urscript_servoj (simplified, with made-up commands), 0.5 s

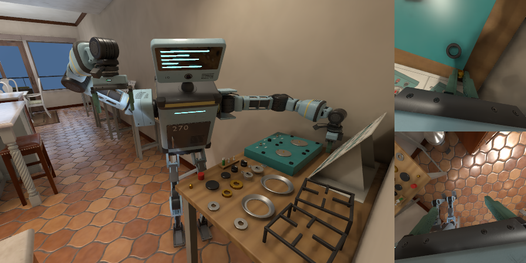R joints 8 123 57 107 -49 106 -134, 374 -325 1196, 0 0 -100, 0 -100 0, 110. L joints 120 86 -100 58 89 -84 9, 363 769 868, -6 7 -100, -59 80 9, 14. Torso joints 383. Base. Camera 1092 -161 1343, -92 20 -35, 22 98 -2
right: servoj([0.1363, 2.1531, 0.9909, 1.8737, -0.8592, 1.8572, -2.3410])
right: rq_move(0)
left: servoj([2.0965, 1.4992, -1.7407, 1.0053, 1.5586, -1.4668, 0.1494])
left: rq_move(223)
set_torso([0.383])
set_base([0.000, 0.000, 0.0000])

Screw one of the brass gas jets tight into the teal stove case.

left: servoj([2.1676, 1.5104, -1.6565, 1.0209, 1.4789, -1.6002, 0.1465])
left: rq_move(255)
set_base([0.000, 0.000, 0.0006])
